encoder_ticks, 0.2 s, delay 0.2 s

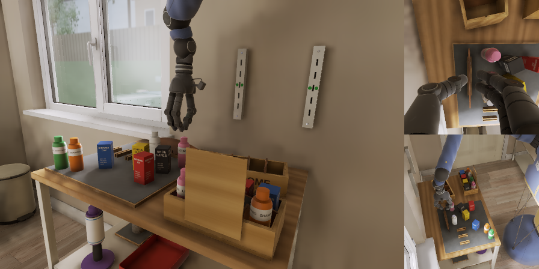R joints 112 18 -126 91 -62 22 -15, 824 -73 141, -4 0 -100, -100 7 4, 17, tips 0 -20 177, 15 19 178, -15 19 178. Torso joints 632. Base. Camera 178 -525 300, 85 48 -24, 50 -87 4
3318,2254,619,3085,1343,2298,1881,17,0,-20,177,15,19,178,-15,19,178,632,0,0,2048

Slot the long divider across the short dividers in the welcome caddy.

3310,2235,605,3079,1365,2289,1850,17,0,-20,177,15,19,178,-15,19,178,631,0,0,2048
